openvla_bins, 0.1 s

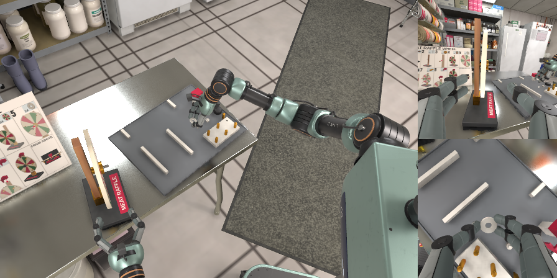R -57 -73 1327, -44 52 73, -8 -84 54, 21, tips 0 -19 145, 12 19 147, -12 19 147. L -256 221 939, -39 -75 54, 92 -28 28, 69, tips 0 44 146, 12 -42 147, -12 -42 147. Base. Camera 1127, 8 -58 -81

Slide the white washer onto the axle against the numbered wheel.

120 133 120 130 114 130 13 128 128 128 128 128 128 128 128 128 128 128 128 128 128 128 140 128 128 128 128 128 128 128 128 128 128 128 128
